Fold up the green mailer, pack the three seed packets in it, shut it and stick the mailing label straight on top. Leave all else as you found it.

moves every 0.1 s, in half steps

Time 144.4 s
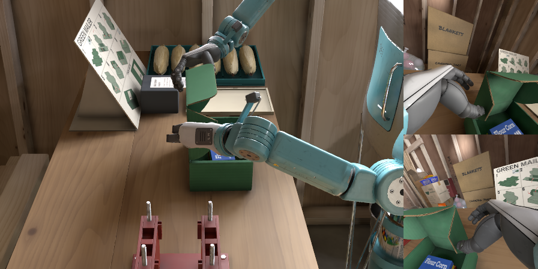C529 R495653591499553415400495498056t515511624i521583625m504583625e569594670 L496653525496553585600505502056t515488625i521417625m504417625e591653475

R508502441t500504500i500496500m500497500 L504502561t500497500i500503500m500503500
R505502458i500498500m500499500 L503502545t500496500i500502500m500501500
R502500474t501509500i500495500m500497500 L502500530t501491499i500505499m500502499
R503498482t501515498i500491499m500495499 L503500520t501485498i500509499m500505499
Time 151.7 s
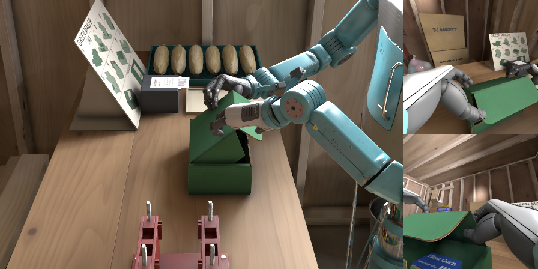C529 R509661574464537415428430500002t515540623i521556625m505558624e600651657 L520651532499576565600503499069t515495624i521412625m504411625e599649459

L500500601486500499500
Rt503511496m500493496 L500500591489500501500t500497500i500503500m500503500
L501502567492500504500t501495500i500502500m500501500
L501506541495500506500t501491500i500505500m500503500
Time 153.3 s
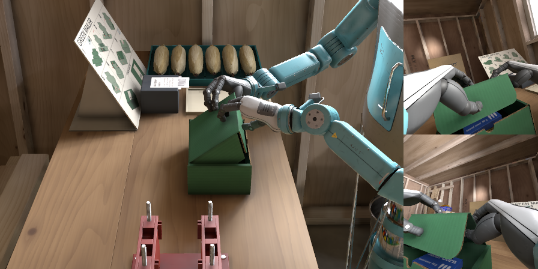C529 R509662574464538415428430500003t515539623i521555624m504558623e600652656 L520659552455568558583556499039t516478624i521425625m504422625e611660474

Rt503513495i500493497 L497506500501500508500t499497500i500503500m500504500e510504503
hold
Lt499497500i500503500
Lt499496500i500504500m500504500
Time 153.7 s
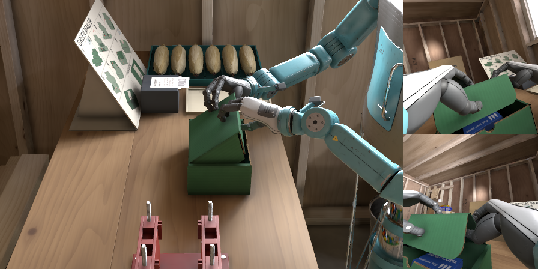C529 R509662574463538415428430500003t515539623i521555624m504558623e600652656 L520659552453567558581558499038t516477624i521426625m504423625e612661474

hold
Lt499498500i500502500m500503500
Lt499500500i500501500
R500502500502500501500 L500504500499498502500t499501500
R502506501499498507500 L502512501499496507500i499500500m500502500
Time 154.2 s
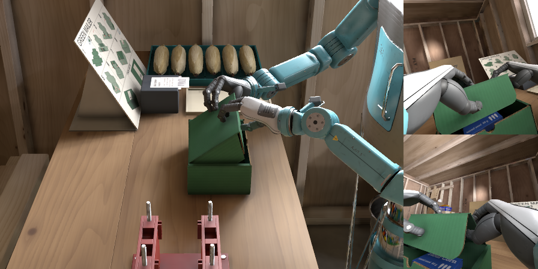C529 R509662574463538415429430499003t515539623i521555624m504558623e600652656 L520659552453566558581559499038t516478624i522427626m504424626e613661475

R506512502499498512500 L503522502499494514500m500501500
R509514502499498514500 L506528502499496517500t500499500i501500500m500500499
R509514502501500516500t504512496m500493497 L508528499499498517500t500499500i501499500m500499500
R506506502t504510497i499495498m500494497 L506518499500500510500t500501500i500498500m500498500
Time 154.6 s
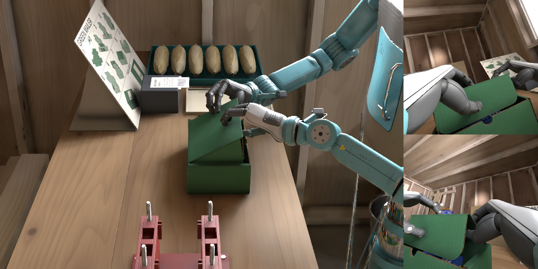C529 R510664574461534415436423499003t514539623i521555624m504558623e601654654 L521663552444561556574567501039t516478624i522426626m504423625e622664480

R502498507500500500500t503507498i500497499m500496498 Lt500502500i500498500
R501492511499500494500t501502499i500499499m500499499 Lm500499500
R499492514499500494500t500500499i500501500m500501500
R499494517499500494500t500500499i500502500m500502500 L498504499
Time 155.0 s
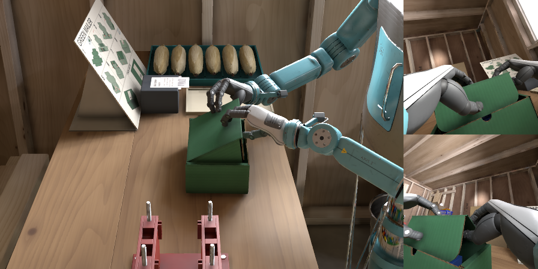C529 R511664576461535415435424499005t514536624i521555624m504558623e602653656 L522663552443560557573569501043t517480624i522423626m504420626e623664481

R501494516501500493500i500501500m500501500 Lm500502500
R502496517500500490500t500501499i500501500m500501500 Lt498501500
R504496518500500490500t500499499i500504500m500504500 Li499502500
R504496521501500488500t501493500i500509501m500508501 Lm499503500
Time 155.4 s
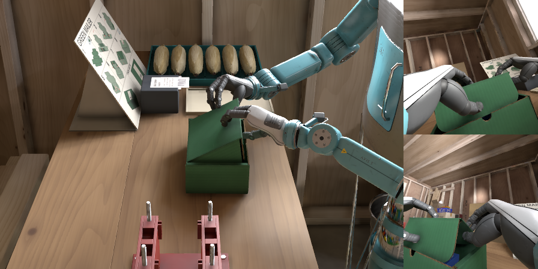C529 R512663580463537415430428499011t513533623i521557624m504560623e603650660 L521664552443560557573569501044t517480624i522423626m505420626e623664481

R506496522502502484500t502495500i500507501m500505501 Lt498500500
R509492525505504481500t502490501i500509501m500508501 Lm500503499
R511490529507506481500t501495501i500505501m500504501 Lt498500500i500500499m500501499
R512486534513510480500t500495501i500506501m500505501 L500500497499500494500
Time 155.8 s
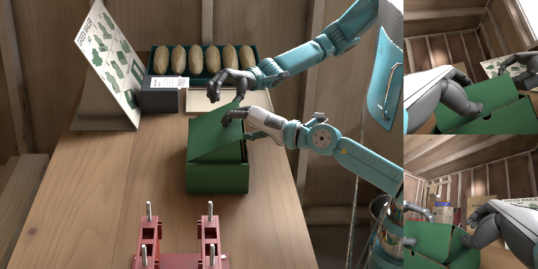C529 R513662585466544417422438499030t515524624i521568625m504569625e605646667 L521664552443560557573568501044t516482625i521424625m504421626e623664481

R512484540519512479500i500504500 L501500498500498487500t498501500i500498500m500499500
R511484541522514482500i500503500m500503500 L502498497500498474500i500498500
R507488546521514486500m500501500 L504500498498498466500t499504500i500497501m500498500
R502496550521514493500 L505500496497498462500i500498500
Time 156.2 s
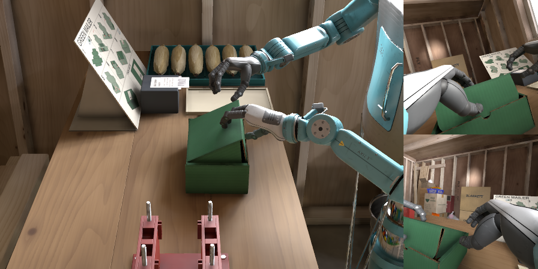C529 R516659595466560428414449499036t515522625i521572625m504572625e609640675 L522664552453569556583556502049t515483625i521421625m505418626e617662477

R497502556520514500500t500501500i500499500m500499500 L507500498494498462500t500504500i500497500m499499499e453488486
R493508565523516510500 L508500499491496465500t500503500m499499499
R491512571526518515500m500501500 L510502497487494467500t500504500i500497500m499499499
R489516573528518516500t500501500m500499500 L511506499484494468500t501504500i500497500m499499500
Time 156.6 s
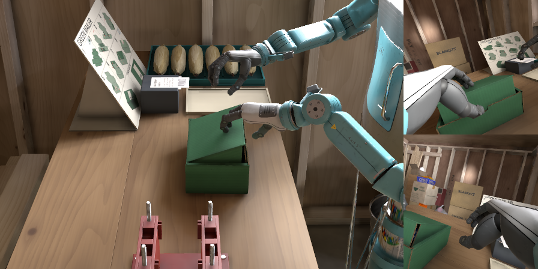C529 R514661609455569443416445500034t515522625i521571625m504572625e615638677 L525664551471582550594533502058t515488625i521418625m504412625e608661477

R485518572528518516500m500501500 L510508497482496468500t501504500i500496500m499500500
R481520567527518514500t500505499i500497500m500499500 L507508501482496468500e447488522
R480522563527518514500t500502500i500498500m500498500 L504510501482496468500
R474524560527520514500t500503500i500498500m500499500 L503512500482498471500t500501500m500502500
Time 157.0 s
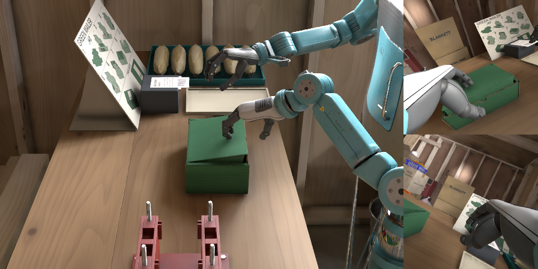C529 R510665624441573465423436498030t515525624i521569625m504571625e621642675 L527666551489592538599511502064t515491625i521415625m504410625e598659482

R466528560526520512500t500506499i500496499m500498500 L501516498484500475500
R459530557526520512500t500501500i500499500m500500501 L500518500487500485500m500503500
R458530551525518514500t500498500i500501500m500498500 L502520501492500494500
R468524538520514510500 L502516501496500499500
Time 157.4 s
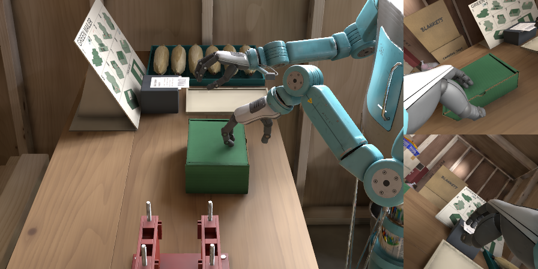C529 R501671637431571487429430496026t515527624i521567625m504570626e621650666 L528670550500596529600500501064t515492625i521415625m504412625e593657485

R479516524514510505500 L502512501497500500500
R489508511 L502512501
R495504504502502501500
hold
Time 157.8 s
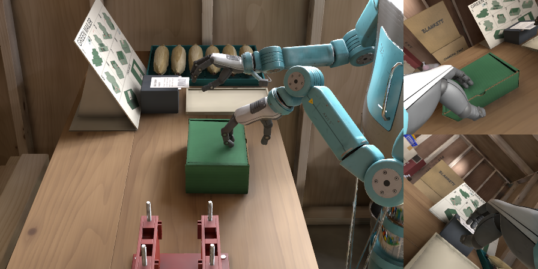C529 R499673641429570495430428495028t515525624i521569625m504568625e620653662 L527670550498596528600501501064t515492625i521415625m504412624e593657485

R500500500 Lm500501502
R499500502500502500500 L503508500500502497500t500498500i500502500m500504502
R487502510500504500500 L503504500497510498500m500501501
R475502519500508500500 L502498501496518499500t500493500i500505500m500503500
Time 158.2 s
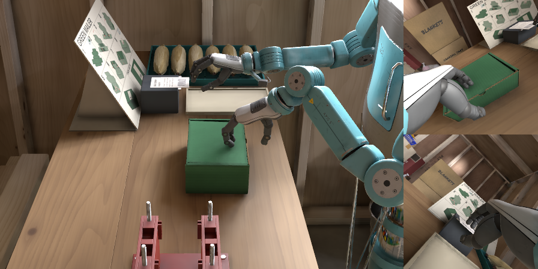C529 R498674642428570496431428496028t515525624i521569625m504568625e619653661 L528670550499596526600502499062t515491625i521416625m504412625e593657485

R470502520500508500500t500504500i500498500m500499500 L500492503497524500500t500486499i500509500m500506500
R472502516500508500500t500502500m500498500 L499486502496526502500i500509500m500506500
R478500508t500503500m500499500 L497486500495528504500t501484497i499512498m500509499
R482500504t501507498i500495499m500497499 L499490502494528505500t500502500i500501500m500502500
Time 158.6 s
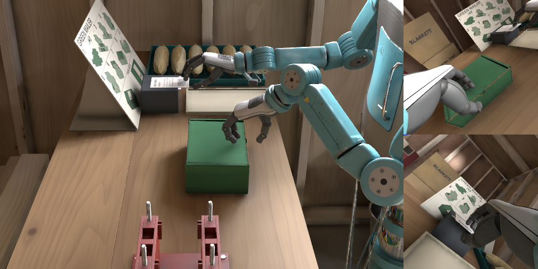C529 R492674645428570499430428499024t515528624i521567625m504567625e614654659 L528668550502597522598503480037t516476623i521427625m504420625e590655481

R486498502t500501500i500499500m499500500 L496492499494528505500m500504500
R490498500t500504500i500498500m500498500 L494494498495528504500t499502501i500500501m500500501
R493498499t499498501m500499501 L489496494495528504500t500492499i500506499m500502500
Rt499500500m501500500 L488498493496528505500t500497500i500504500m500504500
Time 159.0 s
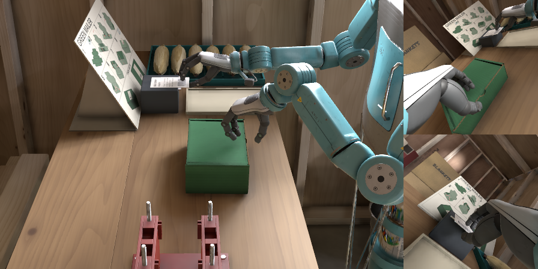C529 R489673646428570499430428499018t515532624i521564625m504565625e612654659 L527667550503598517591505460036t515476624i521429625m504422625e586651478

Rt500507498i500495499m500497499 L485496491496528505500m500505500
R500498500t500503500i500497500m500495500 L481496488494528505500t500499501i500503500m500505500
Rt500501501i500497501m500496501 L477496484494528505500i500503500m500505500
R500498500t500500502i500498501m500496501 L475500483495528504500t500497500i500505500m500505500
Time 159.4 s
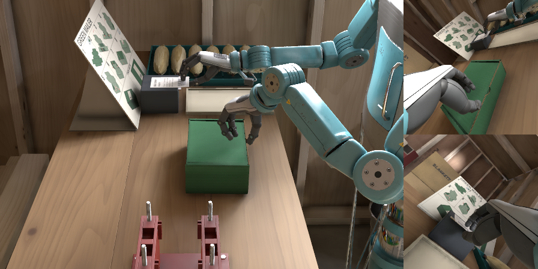C529 R489673646428570499430428499012t515534624i521561625m504561625e612654659 L523666547502599513581506441029t515474624i521432625m504429625e583647474

Rt500501500i500499500m500499500 L471498482495528504500t500497500m500505500
Rt501509497i500494498m500496498 L469498481494528505500t500496500i500505500m500505500
R500500500t500503499i500498499m500499499 L466500479494528505500m500505500
Rt500505499i500497499m500498499 L464500477494528505500t500496500i500505500m500505500
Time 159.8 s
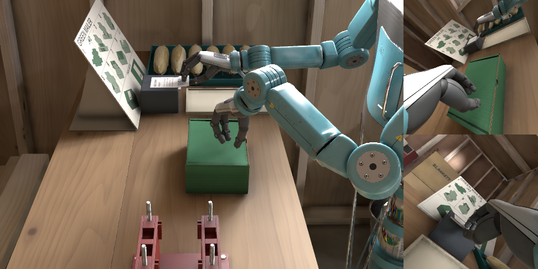C529 R489673646428570499430428499004t515539623i521557625m504558624e612653659 L516666543501600508567505426019t516470624i521438625m504435625e578642471

R500498500t501509497i500494498m500497499 L463498476494528505500t499496500m500505500
Rt502516494i499489496m500494498 L463498476495526504500t499496500i500504500m500505500
L467500480495522504500t500496500m500504500
Rt501512495 L475500486498516503500t501496499i500504499m500501499
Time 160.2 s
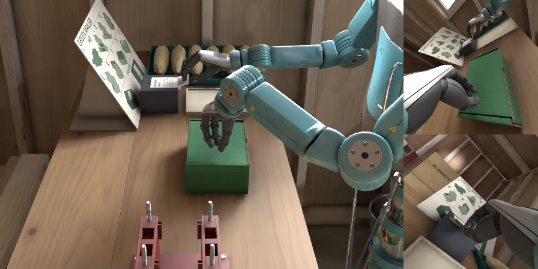C529 R489672645428569499431428499000t516542622i521555624m504557624e612653659 L508666538499600503551503414009t515466624i521442625m505441625e573636471

L488500493499508502500t501491497i500507498m500503499
Lt500499500i500501500m500501500
Lt500498500i500501500m500502500
Lt500495499i500502499m500502500
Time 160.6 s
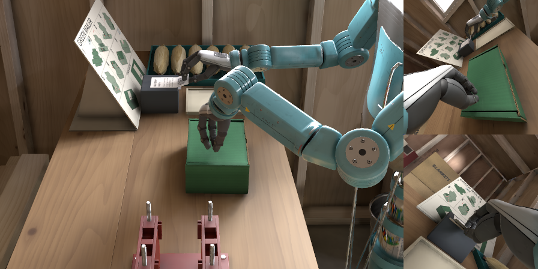C529 R489672645428569499431428499000t515543622i520555624m504557624e612653659 L507666537499600503548503412001t516461623i521446625m505444625e572636471

Lt500502501i500497501m500499501
hold
R500500500
R500486500e498488519
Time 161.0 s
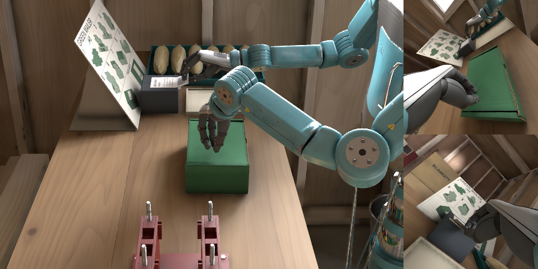C529 R489672645428569499431428499000t515543622i520555624m504556624e611653659 L507666537499600503548503412005t515463624i521443626m505442626e572636471

R503466500
R507442501
R514424498t501510496i500491496m500496498
R528418496
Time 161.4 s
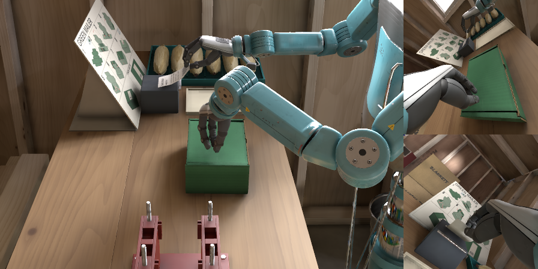C529 R491659645428569500431428500000t515544621i521554624m504555624e611648667 L507666537499600503548503412006t515463624i521443626m505442626e572636471

R542424482
R542448446499500504500m501495498
R533472412499500507500e507534462
R524490394501500508500e496550439
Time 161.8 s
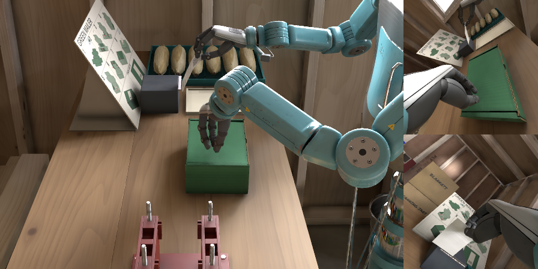C529 R499649632426567499433426500000t515544622i521554624m505555624e615648668 L507666537499600503548503412006t515463624i521443626m505442626e572636471

R518492392501500508500e492552425
R516496391499500507500e493552414
R516498391499500507500e495546408
R519500391501500508500e501542407
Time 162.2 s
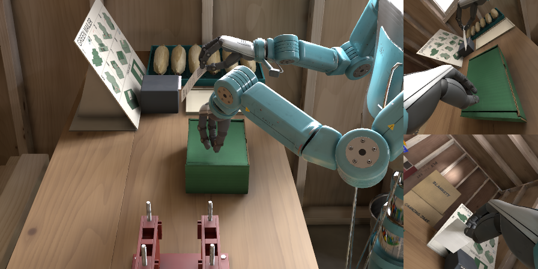C529 R502648612423564500436423500000t515544622i521554624m505555624e613659650 L507666537499600503548503412006t515463624i521443626m505442626e572636471

R522500390501500508500e508534405
R523504392499500507500e510526409
R525506393499500507500e497514432
R525506393499500507500e480506457
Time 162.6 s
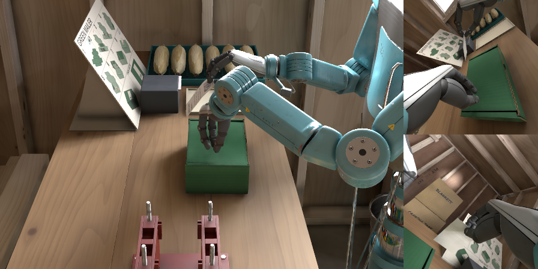C529 R507649588419559500441419500000t515544622i521554624m505555624e614664632 L507666537499600503548503412006t515463624i521443626m505442626e572636471

R524506394499500507500e467498467
R522510396499500507500e463496466
R522510406499500507500e474498455
R517508429e491502455
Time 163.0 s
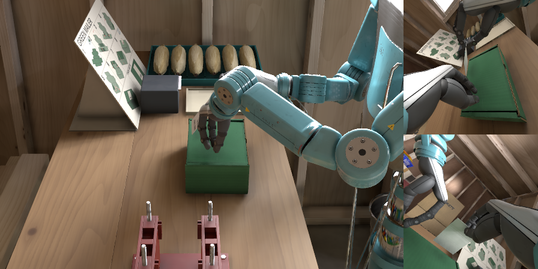C529 R512650567416554501446416500000t515544622i521554624m505555624e608664624 L507666537499600503548503412006t515463624i521443626m505442626e572636471

R510506455500498503500e498500466
R504504478e499500484
Re498500496
R500500500
hold
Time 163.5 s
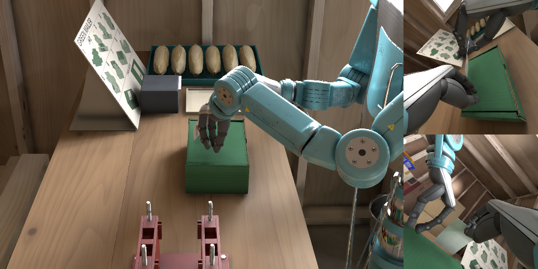C529 R513651560415553500447415500000t515544622i521554624m505555624e607664619 L507666537499600503548503412006t515463624i521443626m505442626e572636471

R500502500500502500500t501509497m500495497
R504514498500506500500 L499500502
R511524496498508499500 L499500504
R517528498 L501500506500502500500
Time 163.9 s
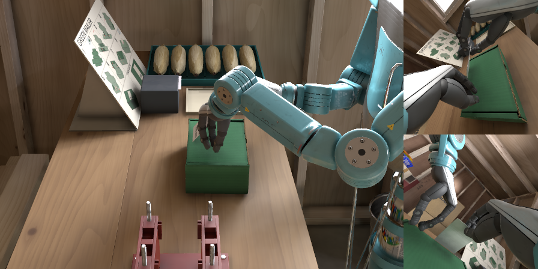C529 R514653560415553503447415502000t515544622i521554624m505555624e609664618 L507666537499600503548503412006t515463624i521443626m505442626e572636472

R521528499500502500500 L501500506
R522528502 L501500506
R520530500 L498500506
R518532499 L498500506
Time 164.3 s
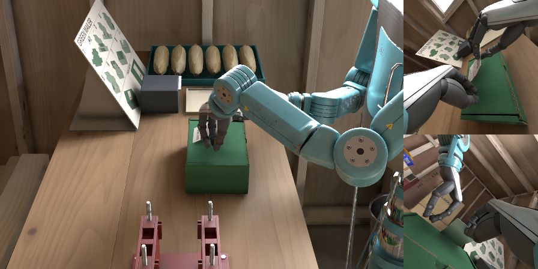C529 R518660560415553504447415502000t515544622i521554624m505555624e613665619 L507666538499600503547503412006t515463624i521443626m505442626e571636473

R514534498 L501500506
R510534500 L501500506
R507530501 L501500506
R504518501
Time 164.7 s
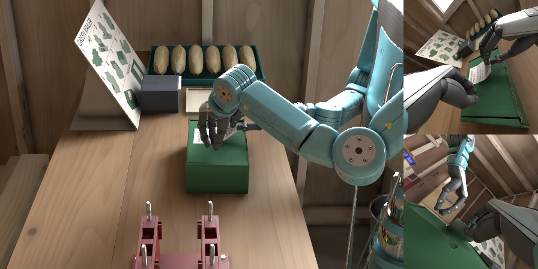C529 R521666560415553504447415503000t515544622i521554624m505555624e615666620 L507666539499600503547503412006t515463624i521443626m505442626e571636473

hold
hold
hold
hold
hold
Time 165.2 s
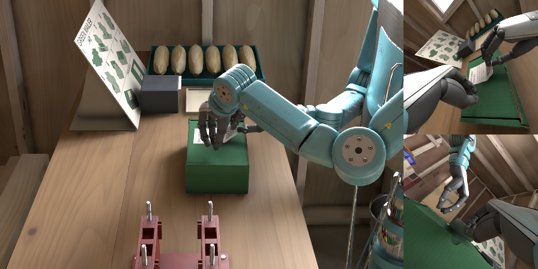C529 R521667560415553504447415502000t515544622i521554624m505555624e615666620 L507666540499600503547503412006t515463624i521443626m505442626e571636473

L502500501
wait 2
L500500503
L500500523
L501500548
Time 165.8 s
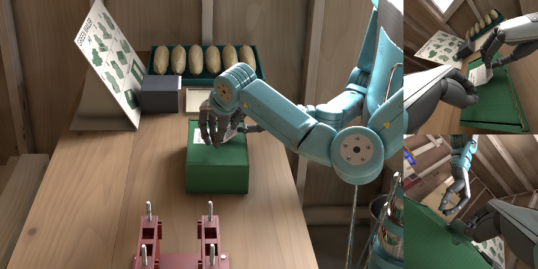C529 R521667560415553504447415502000t515543622i521554624m505555624e615666620 L507666543499600503547503412006t515463624i521443626m505442626e571636475

R500500500 L502502572
L502506582
L504514566
L505520542
